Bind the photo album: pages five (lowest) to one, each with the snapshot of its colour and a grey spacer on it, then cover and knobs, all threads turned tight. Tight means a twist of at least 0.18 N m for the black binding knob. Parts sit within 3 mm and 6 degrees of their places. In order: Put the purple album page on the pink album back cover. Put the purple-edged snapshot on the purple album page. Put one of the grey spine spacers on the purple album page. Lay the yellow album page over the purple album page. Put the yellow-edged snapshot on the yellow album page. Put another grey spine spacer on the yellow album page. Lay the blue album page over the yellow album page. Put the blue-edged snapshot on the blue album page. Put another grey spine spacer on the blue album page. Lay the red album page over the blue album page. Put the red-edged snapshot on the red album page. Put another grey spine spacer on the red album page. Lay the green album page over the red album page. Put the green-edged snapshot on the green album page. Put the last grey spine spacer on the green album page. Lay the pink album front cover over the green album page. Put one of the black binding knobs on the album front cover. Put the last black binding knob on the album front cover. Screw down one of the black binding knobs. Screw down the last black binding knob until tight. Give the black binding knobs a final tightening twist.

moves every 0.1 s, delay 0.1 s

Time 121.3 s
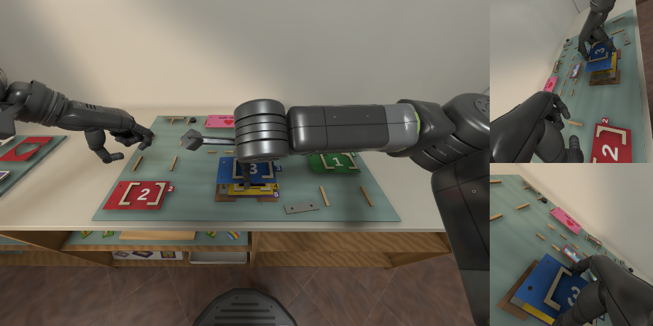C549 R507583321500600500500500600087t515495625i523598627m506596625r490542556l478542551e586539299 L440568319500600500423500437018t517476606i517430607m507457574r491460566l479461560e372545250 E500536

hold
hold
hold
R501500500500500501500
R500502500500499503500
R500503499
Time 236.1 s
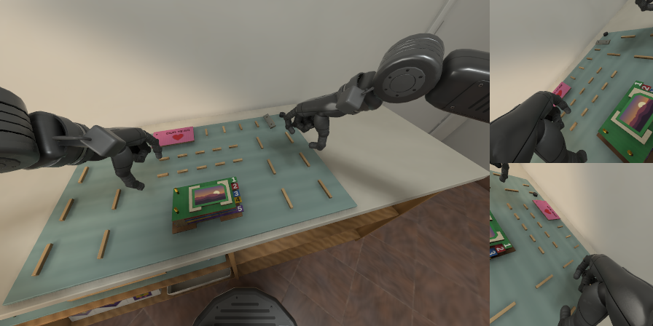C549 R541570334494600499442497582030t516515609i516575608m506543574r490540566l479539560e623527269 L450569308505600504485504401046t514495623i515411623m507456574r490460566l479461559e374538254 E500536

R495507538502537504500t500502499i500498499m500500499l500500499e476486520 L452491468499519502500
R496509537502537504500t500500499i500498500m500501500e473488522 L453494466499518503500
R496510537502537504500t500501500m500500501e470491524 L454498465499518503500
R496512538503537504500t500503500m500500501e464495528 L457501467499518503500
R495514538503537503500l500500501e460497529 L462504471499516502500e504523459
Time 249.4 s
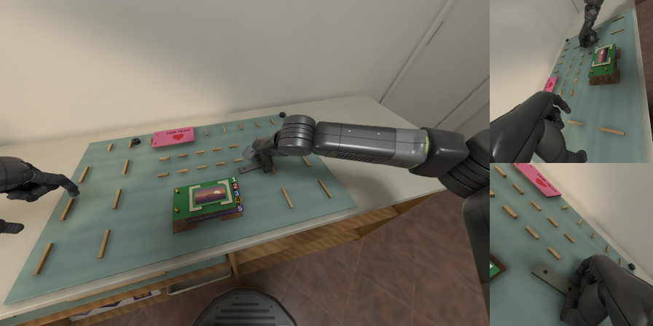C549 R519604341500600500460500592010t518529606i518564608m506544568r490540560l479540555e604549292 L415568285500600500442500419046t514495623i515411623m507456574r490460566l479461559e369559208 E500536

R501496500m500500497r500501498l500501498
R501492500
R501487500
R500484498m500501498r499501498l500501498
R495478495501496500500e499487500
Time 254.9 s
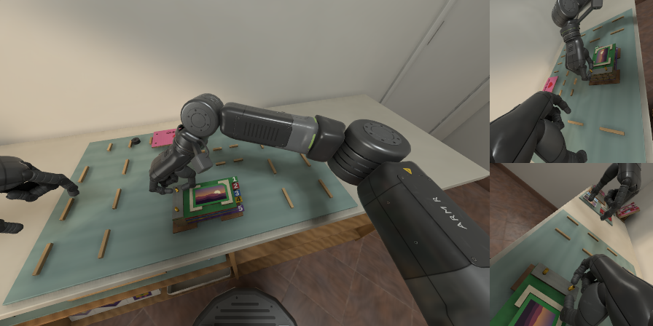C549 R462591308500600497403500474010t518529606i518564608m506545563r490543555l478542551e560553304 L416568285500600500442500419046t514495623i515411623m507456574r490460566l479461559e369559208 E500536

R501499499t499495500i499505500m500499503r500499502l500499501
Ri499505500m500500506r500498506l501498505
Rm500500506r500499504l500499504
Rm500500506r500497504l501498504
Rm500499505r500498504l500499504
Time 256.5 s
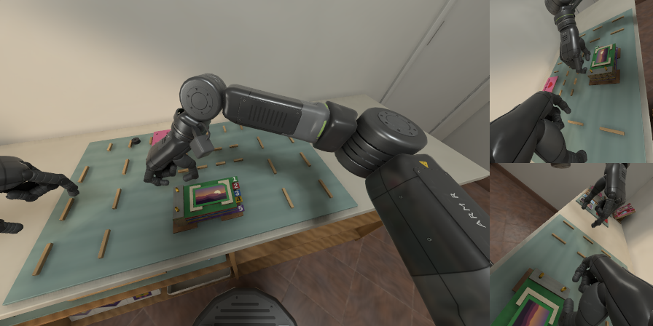C549 R466581309501600497403500477018t517524606i517570608m506543574r490540566l479539560e562547304 L416568285500600500442500419046t514495623i515411623m507456574r490460566l479461559e370559208 E500536

R528484503500507500500
R517491501500504500500
R508496500
hold
hold
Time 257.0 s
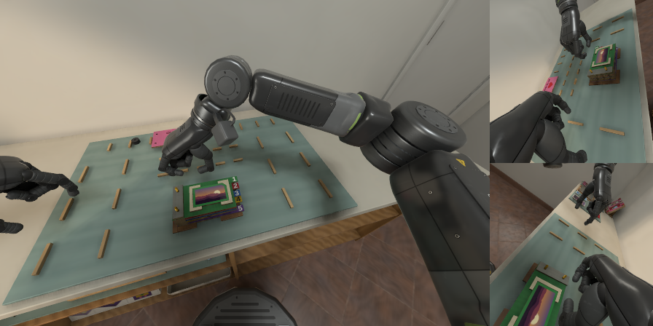C549 R474576310500600497401500484018t517523606i517570608m506543574r490540566l479539560e572544303 L416568285500600500442500419046t514495623i515411623m507456574r490460566l479461559e369559208 E500536

hold
B500500501
B500500509
B500500525
B500500543
B500500557
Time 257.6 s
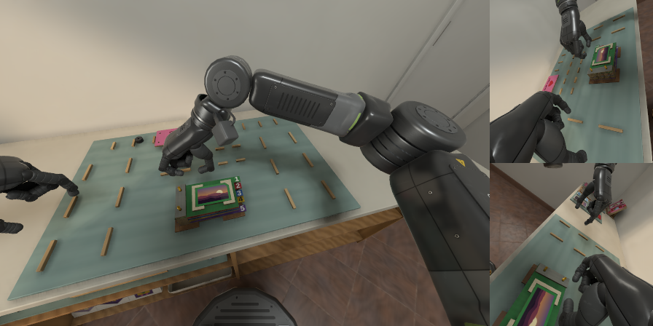C549 R474576310500600497401500484018t517523606i517570608m506543574r490540566l479539560e570544304 L416568285500600500442500419046t514495623i515411623m507456574r490460566l479461559e369559205 E500536

B500500566
B500500570
B500500568
B500500560
B500500546
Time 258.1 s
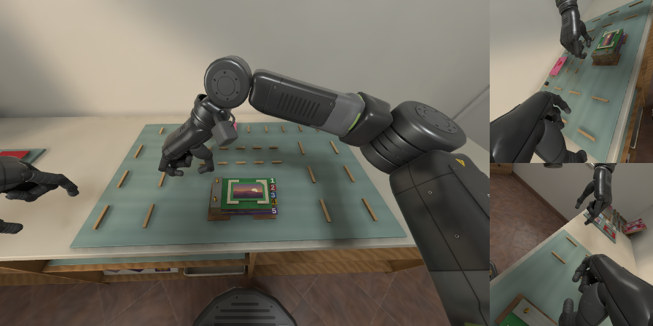C549 R474576310500600497401500484018t517523606i517570608m506543574r490540566l479539560e570544304 L416568285500600500442500419046t514495623i515411623m507456574r490460566l479461559e369559205 E500536

B500500528
hold
hold
hold
hold
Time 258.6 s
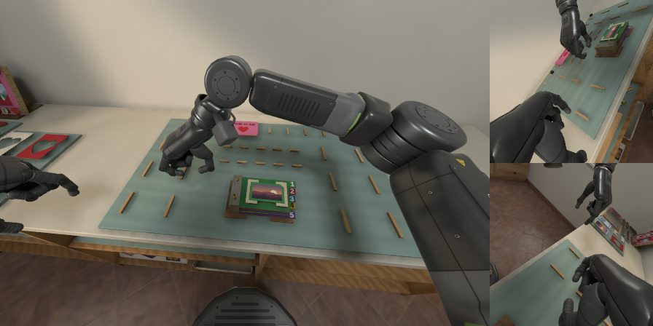C549 R475576310500600497401500484018t517523606i517570608m506543574r490540566l479539560e572544303 L416568285500600500442500419046t514495623i515411623m507456574r490460566l479461559e369559208 E500536

hold
hold
Lt501503501i501496502m499500507
Lt502509501i504490502m498495525
Lt501513501i506490502m499471544
Lt501512500i505492500m502448540
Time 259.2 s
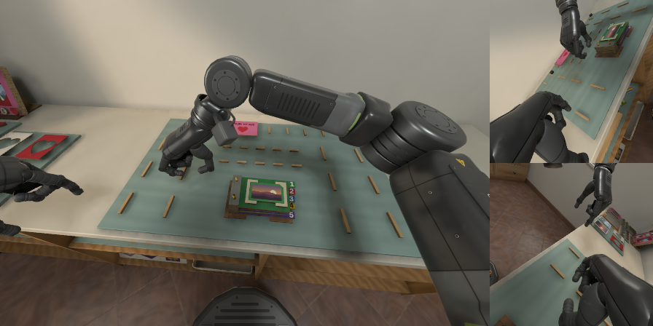C549 R474576310500600497401500484018t517523606i517570608m506543574r490540566l479539560e572544303 L416568285500600500442500419064t515504624i521398625m505452602r490460566l479461559e369559208 E500536

Lt500508499i502499501m503447525
Li502497499m500468506
Li502497499m499484499
Lm499492499
hold
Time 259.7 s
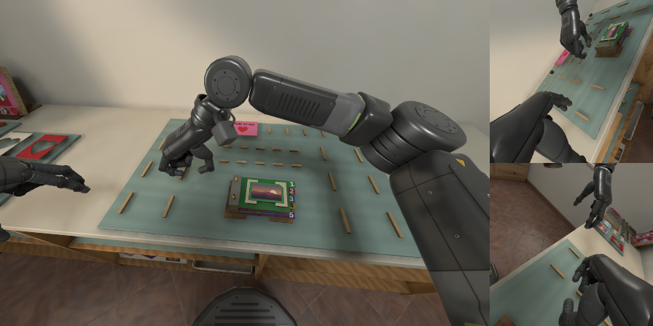C549 R474576310500600497401500484018t517523606i517570608m506543574r490540566l479539560e572544303 L416568285500600500442500419096t515512623i524395624m506395625r490460566l479461559e369559208 E500536

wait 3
R502499499 L502499500t500497501i500503501m500503500
R508497499500502500500 L505499504500499500500t500499501i500501501m500502500
R516494498500504500500 L510498510
R528491497500507500500 L517498519500497500500
R539489495501510500500 L524498527500496500500
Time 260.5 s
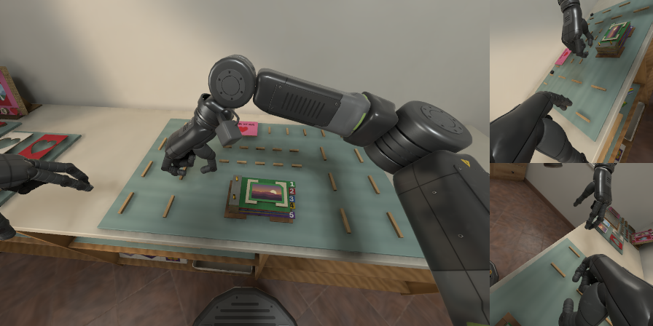C549 R477575310500600497401500486018t517523606i517570608m506543574r490540566l479539560e575544302 L417568287500600500443500418096t515511623i524395625m506395625r490460566l479461559e369558210 E500536

R550487494501512500500e550491485 L531499534500494500500
R557485493501514500500e556490479 L535499540501494500500
R560486493500515500500e557492474 L537501543501494500500
R561487493500516500500e556495469 L538501544501493500500
R561490493500515500500e554498465 L538503544500493500500
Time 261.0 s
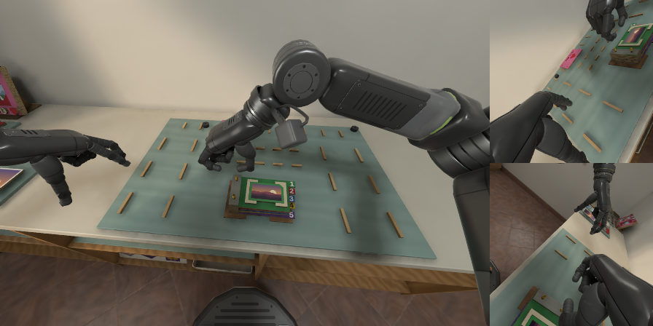C549 R500569307499600499400500507018t517523606i517570608m506543574r490540566l479539560e598540294 L431568303500600500450500414096t515511623i524395625m506395625r490460566l479461559e368548230 E500536

R562490493500516500500 L537503544501493500500
R562493492500515499500 L537505544501493500500
R562494493500516499500 L537505544501493500500
R562496493500515499500 L537506544501493500500e529484552
R562497493500516500500 L537507544501493500500
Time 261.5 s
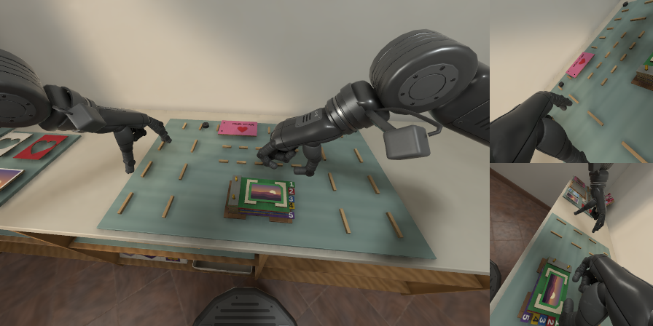C549 R532565304499600499406499535018t517523606i517570608m506543574r490540566l479539560e627542269 L450571327500600500461500408096t515511623i524395625m506395625r490460566l479461559e379538262 E500536

R561499492500515499500 L536507543501493500500
R561500493500516499500 L536509543500493500500
R560502493500516499500 L536510543500493500500
R560503493500516499500 L536511544501493500500
R554504493500514499500 L535511544501493500500e544498536
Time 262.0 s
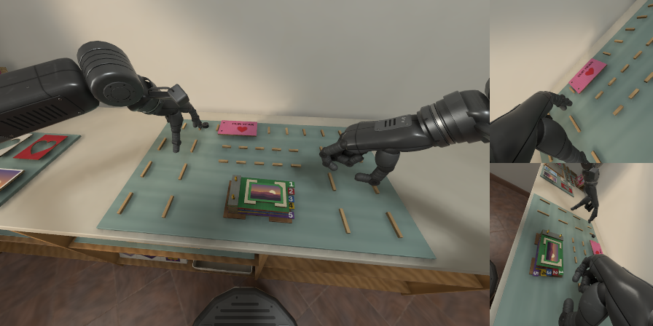C549 R561566301499600500419500559018t517523606i517570608m506543574r490540566l479539560e640547241 L468576348500600499472499404096t515511623i524395625m506395625r490460566l479461559e397535283 E500536

R546504494500511499500 L534512543501494500500e546499533
R534503496500509500500 L534513543501494500500
R523503497500506500500 L534514543501493500500
R512501499 L533514543501493500500
L532515542501493500500
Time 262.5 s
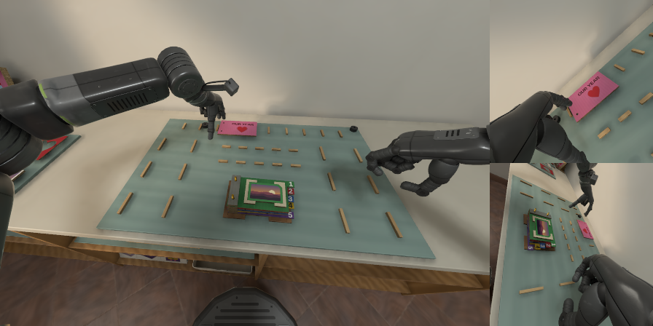C549 R579568299499600500429500571018t517523606i517570608m506543574r490540566l479539560e642549226 L485582369500600499482499402096t515511623i524395625m506395625r490460566l479461559e420537298 E500536

L529514537501494500500
L524512531501495500500
L518509523501497500500
L511505516501498500500
L505502508
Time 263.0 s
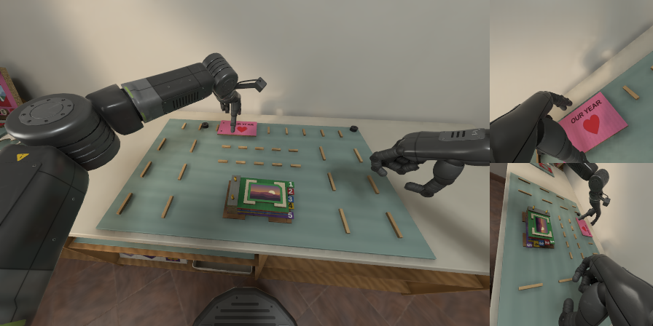C549 R580568299500600500429500571018t517523606i517570608m506543574r490540566l479539560e642549226 L497588384500600499490499401096t515511623i524395625m506395625r490460566l479461559e438541303 E500536

L501500503501499499500
hold
hold
hold
hold
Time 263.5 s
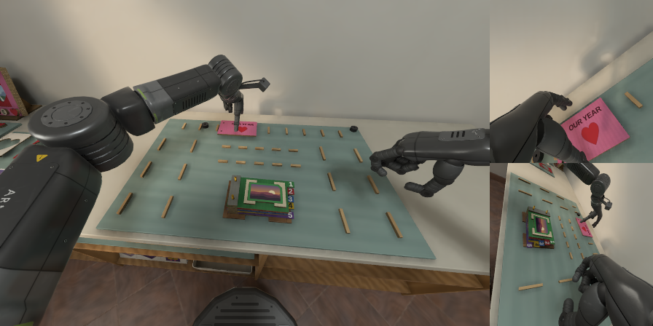C549 R580568299500600500429500571018t517523606i517570608m506543574r490540566l479539560e642549226 L499589386500600500491500400096t515511623i524395625m506395625r490460566l479461559e441542304 E500536

hold
R498499499 L497498499
R497499499
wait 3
L500505499e502500500
L500513499
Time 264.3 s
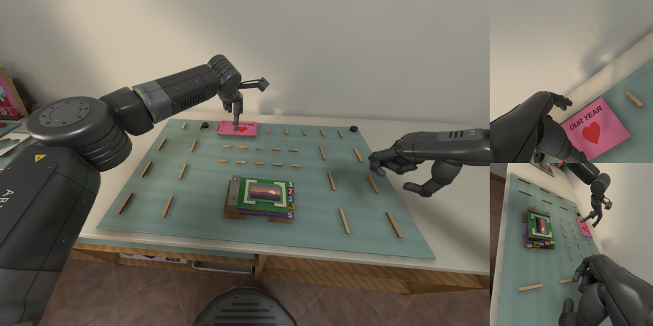C549 R579568299500600500429500571018t517523606i517570608m506543574r490540566l479539560e642549226 L498589386500600500491500400096t515511623i524395625m506395625r490460566l479461559e441542303 E500536

L500519499
L499519499
R499498499 L499515499
L499511499
L499506499
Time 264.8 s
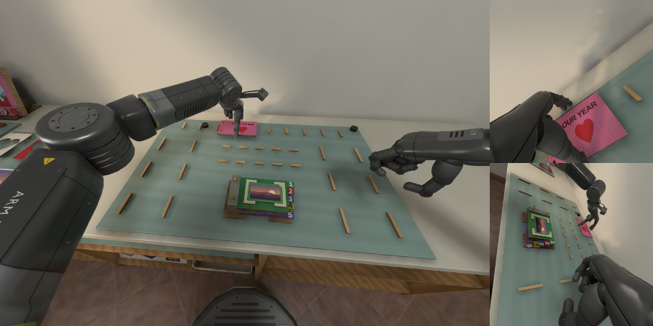C549 R579568298500600500429500571018t517523606i517570608m506543574r490540566l479539560e642549226 L498597386500600500491500400096t515511623i524395625m506395625r490460566l479461559e441546304 E500536

hold
hold
Lt500495501i500504501m500503500
Lt500493501i500507501m500505500
Lm500505500
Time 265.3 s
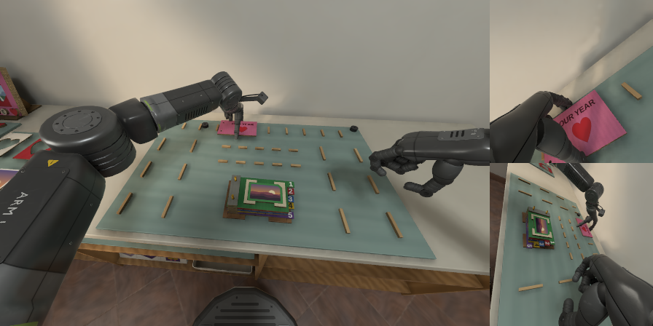C549 R579568298500600500429500571018t517523606i517570608m506543574r490540566l479539560e642549226 L498599386500600500491500400096t515510623i524397625m506396625r490460566l479461559e441546304 E500536

Lt500499501m500505500
Lt500502501i500498500m500505500
Lt500501500i500501500m500501500
Lt500494501i500504500m500501500r500500499
Lt500488502i499507501m500504500r500500497l501500498
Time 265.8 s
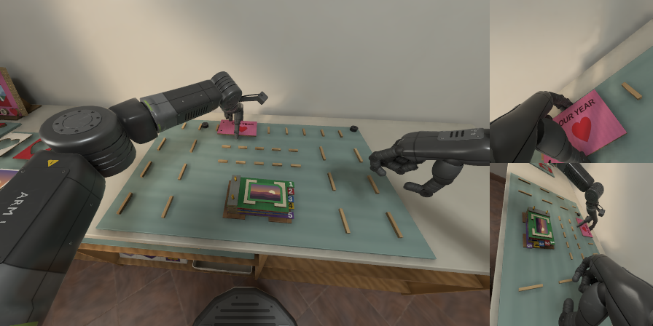C549 R579568298500600500429500571018t517523606i517570608m506543574r490540566l479539560e642549226 L498599386500600500491500400091t515508624i524400626m506403625r490460566l479461559e441546304 E500536

Lt500486503i499507501m500507500
Lr500500497l501499497
Lt500486502i500509501m500509500r500500497
Lr500500497l500500498
Lm500508500r500500497l500500498
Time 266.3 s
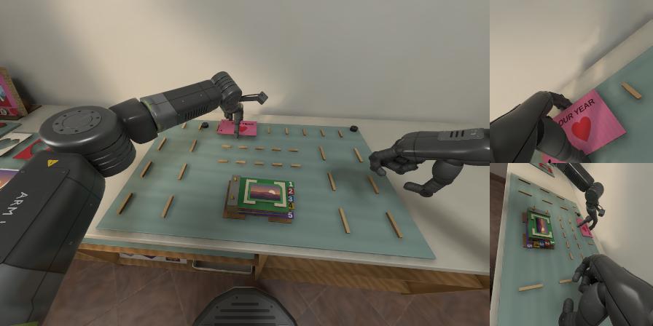C549 R579568298500600500429500571018t517523606i517570608m506543574r490540566l479539560e642549226 L498599386500600500491500400086t515505625i524403626m506403625r490460562l479460556e441546304 E500536

Ll500500498
L499496498r500499497l500499498
L499493498
L499488499r500499498l500499498
L499486498
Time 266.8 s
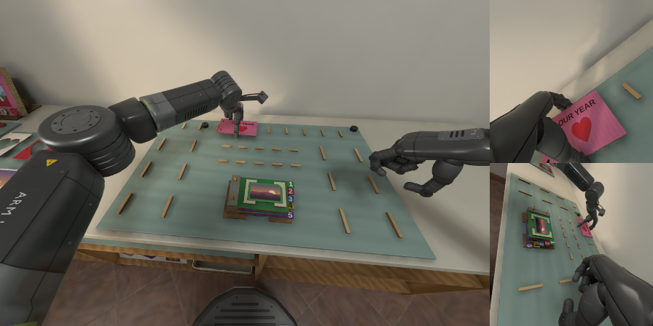C549 R579568298500600500429500571018t517523606i517570608m506543574r490540566l479539560e642549226 L498598386500600500491500400086t515505625i524404626m506404625r490459558l479460553e441546304 E500536

L501485491t501486502r500499498
L503485480
L506484467e483483496
L507484455
L509483448
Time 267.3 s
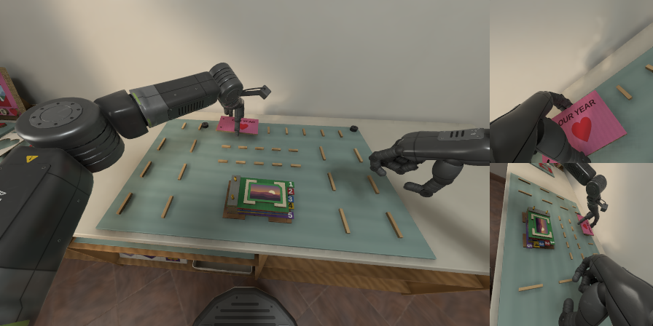C549 R579568298499600500429500571018t517523606i517570608m506543574r490540566l479539560e642549226 L500591380500600501491501400086t515505625i524404626m506404625r490458556l478459551e436541303 E500536

L510483444
L511483443499500500500e489482494
L511485443e492482494
L511487442e494482494
L511489442
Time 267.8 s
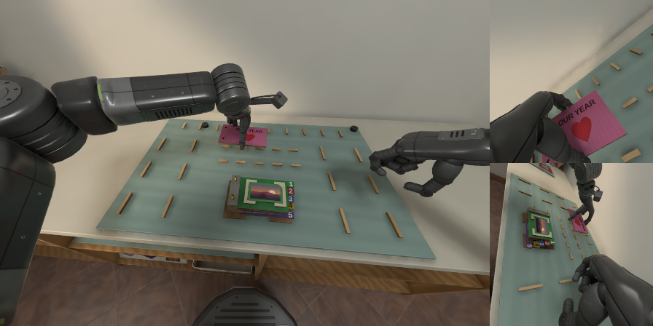C549 R579568299499600500429500571018t517523606i517570608m506543574r490540566l479539560e642549226 L505584354500600501491501400086t515505625i524404626m506404625r490458556l478459551e428532299 E500536

L510491442
L510492442
L511494441e508487498
L511496442
L511498448
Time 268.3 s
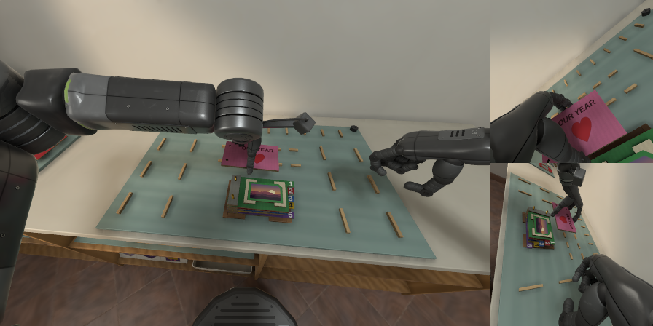C549 R579568299499600500429500571018t517523606i517570608m506543574r490540566l479539560e642549227 L510580324500600501491501400086t515505625i524404626m506404625r490458556l478459551e429525298 E500536

L509500456
L506502468
L503505480
L501506490
hold
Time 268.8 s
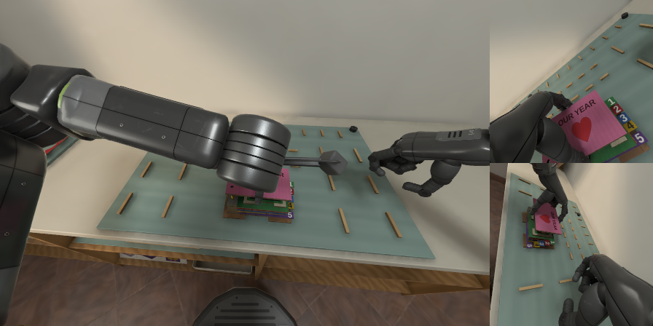C549 R579568299499600500429500571018t517523606i517570608m506543574r490540566l479539560e642549227 L514582308500600500491500400086t515505625i524404626m506404625r490458556l478459551e434524299 E500536

hold
hold
L499500499500499498500
L498502498500499496500
L498503498499499496500
L498504498499500497500
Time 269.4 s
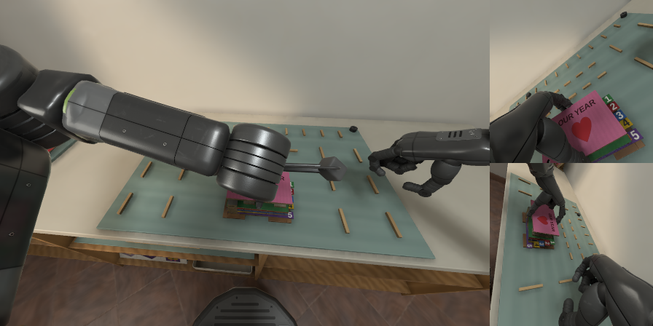C549 R579568299499600500429500571018t517523606i517570608m506543574r490540566l479539560e642549227 L514583307503600500492500400086t515505625i524404626m506404625r490458556l478459551e432526299 E500536

L499503499e499501500
L499503499e499499500
L499502500
L499503499
L499503499
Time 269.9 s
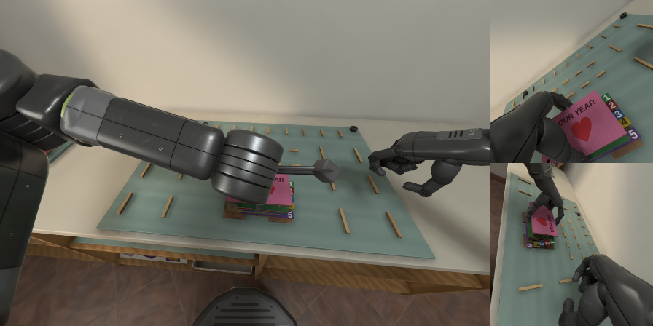C549 R579568299499600500429500571018t517523606i517570608m506543574r490540566l479539560e642549227 L514585307505600499492499400086t515505625i524404626m506404625r490458556l478459551e432526299 E500536

L499504499
hold
L499501499
hold
hold
L499500499
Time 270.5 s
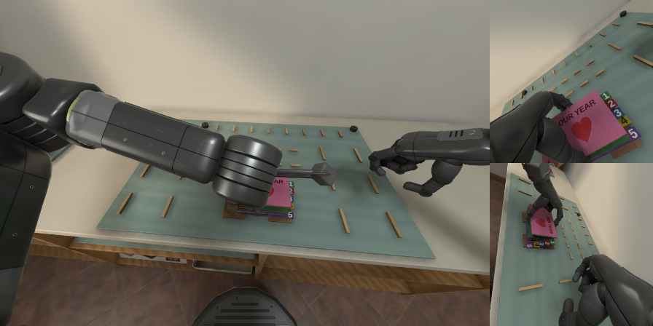C549 R579568299500600500429500571018t517523606i517570608m506543574r490540566l479539560e642549227 L514586307505600499492499400086t515505625i524404626m506404625r490458556l478459551e432527299 E500536

L499502499
L499504499
L499506499
hold
L499502499
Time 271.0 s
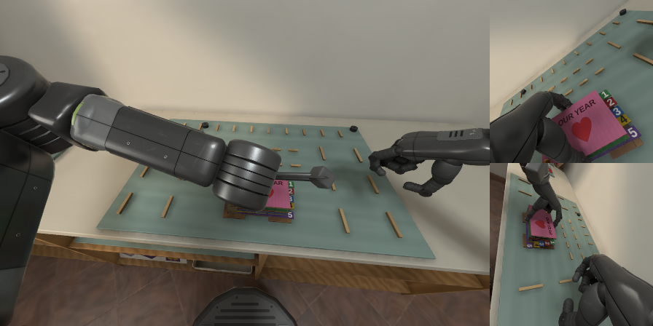C549 R579568299500600500429500571018t517523606i517570608m506543574r490540566l479539560e642549227 L514589307505600499492499400086t515505625i524404626m506404625r490458556l478459551e432528300 E500536

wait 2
Lt500494501i500504501m500504500
Lt500500501i500501500m500500501
Lt500501500i500499500m500499500
Lt500501500i500498500m500498500
Lt500501500i500498500m500498500
Lt500501500i500498500m500497500
Lt500502499i500498500
Lt500501500i500498500m500497500r500500501
Li500497500m500496500r500502503l500501504
Lr500502506l500501503
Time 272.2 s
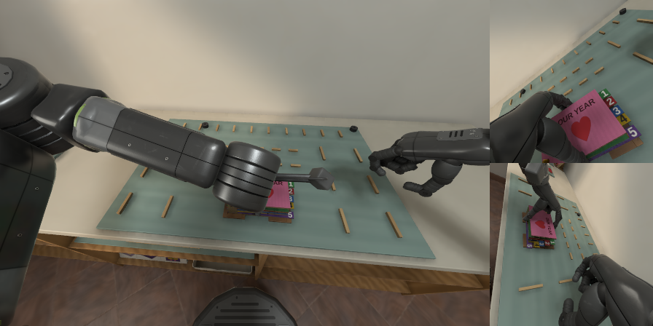C549 R579568299500600500429500571018t517523606i517570608m506543574r490540566l479539560e642549227 L514589307505600499492499400096t515509624i524398625m506399626r490458557l478459552e432528300 E500536

Lr500501504l501501506
Lt500501500r500500503
Lr500500502l500501504
Lr500500502l500500502
Lr500500502l500500501
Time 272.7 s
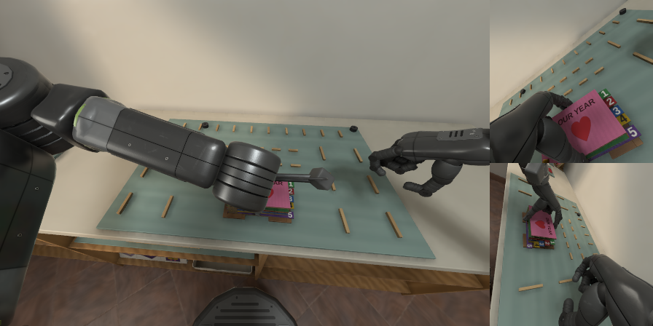C549 R579568299500600500429500571018t517523606i517570608m506543574r490540566l479539560e642549227 L514589307505600499492499400096t515510624i524396625m506396626r490460564l479461559e432528300 E500536

Lr500500502
Lr500500502
R500499499 L499498499
R504497499 L499494499
R510496498 L499488500t500495501i500503501m500502500
R519494497 L498480503t500490501i500508501m500508500
R527493496 L495476508t500487500i500511500m500511500
